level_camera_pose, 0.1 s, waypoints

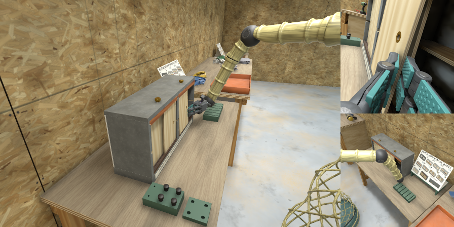R 109 500 1111, -69 2 -72, -72 5 69, 8. Base. Camera 632, -1 42 91, 100 1 0
R527625528431502428428505569008 B500500500

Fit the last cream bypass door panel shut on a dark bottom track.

R527625528428501431431504572000
